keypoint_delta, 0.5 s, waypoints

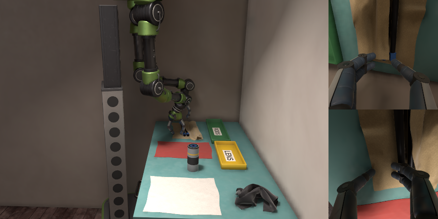R 82 671 1734, 12 99 -1, 99 -12 -5, 34, tips 0 -26 145, 12 25 147, -12 25 146. L 138 625 1928, 16 99 -2, -99 16 5, 34, tips 0 26 145, 12 -25 147, -12 -25 147. Base. Camera 1491, 0 28 96, 100 1 0

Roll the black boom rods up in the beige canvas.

R500502499496502501505500500t500499501i500500500m500501500 L488502510494501503503500502t500500500i500500500m500500500 B500500500
